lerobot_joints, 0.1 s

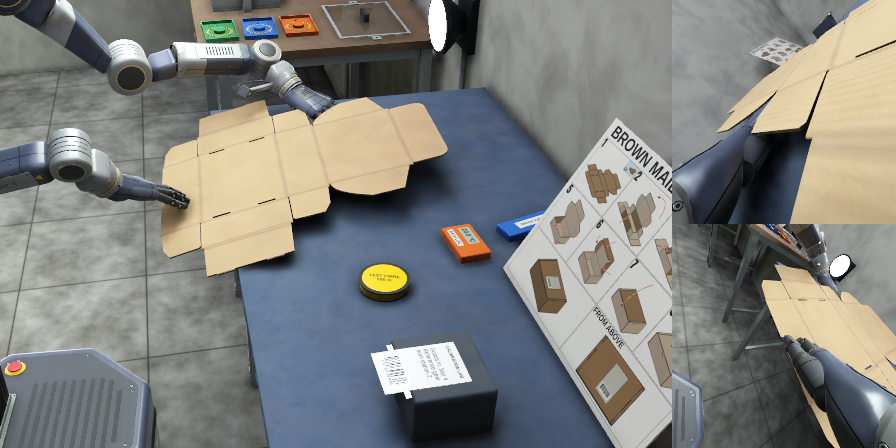R joints 28 -29 -36 126 9 -74 -45, 299 -55 789, 0 0 -100, 71 70 1, 30, tips 55 104 75, 26 143 97, 5 154 101, -17 145 98, -40 121 88. L joints 23 48 -12 33 70 -62 -91, 681 236 780, 31 -23 -92, -57 73 -38, 29, tips 55 -104 75, 26 -143 97, 5 -153 102, -17 -145 97, -39 -121 88. Torso joints 553. Base. Camera 506 -1357 1638, 11 83 -55, 99 -12 0
{"right_j1.pos": 28.5, "right_j2.pos": -28.6, "right_j3.pos": -36.0, "right_j4.pos": 125.7, "right_j5.pos": 9.2, "right_j6.pos": -74.2, "right_j7.pos": -44.9, "right_grip.pos": 31, "right_thumb_x.pos": 55.3, "right_thumb_y.pos": 103.8, "right_thumb_z.pos": 74.6, "right_index_x.pos": 26.4, "right_index_y.pos": 143.2, "right_index_z.pos": 96.7, "right_middle_x.pos": 5.0, "right_middle_y.pos": 153.9, "right_middle_z.pos": 101.0, "right_ring_x.pos": -17.4, "right_ring_y.pos": 144.8, "right_ring_z.pos": 97.6, "right_little_x.pos": -39.8, "right_little_y.pos": 121.0, "right_little_z.pos": 87.7, "left_j1.pos": 22.9, "left_j2.pos": 48.5, "left_j3.pos": -12.4, "left_j4.pos": 32.8, "left_j5.pos": 69.7, "left_j6.pos": -62.0, "left_j7.pos": -90.7, "left_grip.pos": 31, "left_thumb_x.pos": 55.4, "left_thumb_y.pos": -103.8, "left_thumb_z.pos": 74.7, "left_index_x.pos": 26.4, "left_index_y.pos": -143.2, "left_index_z.pos": 96.7, "left_middle_x.pos": 4.6, "left_middle_y.pos": -153.1, "left_middle_z.pos": 102.3, "left_ring_x.pos": -17.4, "left_ring_y.pos": -145.2, "left_ring_z.pos": 97.3, "left_little_x.pos": -39.3, "left_little_y.pos": -121.0, "left_little_z.pos": 87.8, "t1.pos": 552.7, "forward.pos": 0.0, "left.pos": 0.0, "turn_left.pos": 0.0}

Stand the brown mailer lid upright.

{"right_j1.pos": 29.0, "right_j2.pos": -25.5, "right_j3.pos": -39.7, "right_j4.pos": 128.7, "right_j5.pos": 7.3, "right_j6.pos": -78.6, "right_j7.pos": -40.1, "right_grip.pos": 30, "right_thumb_x.pos": 55.3, "right_thumb_y.pos": 103.9, "right_thumb_z.pos": 74.5, "right_index_x.pos": 26.3, "right_index_y.pos": 143.2, "right_index_z.pos": 96.7, "right_middle_x.pos": 4.0, "right_middle_y.pos": 152.2, "right_middle_z.pos": 102.9, "right_ring_x.pos": -17.3, "right_ring_y.pos": 144.8, "right_ring_z.pos": 97.5, "right_little_x.pos": -39.7, "right_little_y.pos": 123.0, "right_little_z.pos": 85.1, "left_j1.pos": 22.4, "left_j2.pos": 48.4, "left_j3.pos": -12.5, "left_j4.pos": 33.0, "left_j5.pos": 69.4, "left_j6.pos": -61.6, "left_j7.pos": -90.0, "left_grip.pos": 30, "left_thumb_x.pos": 55.7, "left_thumb_y.pos": -104.3, "left_thumb_z.pos": 75.0, "left_index_x.pos": 26.3, "left_index_y.pos": -143.3, "left_index_z.pos": 96.6, "left_middle_x.pos": 4.6, "left_middle_y.pos": -153.2, "left_middle_z.pos": 102.1, "left_ring_x.pos": -17.3, "left_ring_y.pos": -145.3, "left_ring_z.pos": 97.2, "left_little_x.pos": -39.7, "left_little_y.pos": -123.1, "left_little_z.pos": 85.0, "t1.pos": 552.6, "forward.pos": 0.0, "left.pos": 0.0, "turn_left.pos": 0.0}
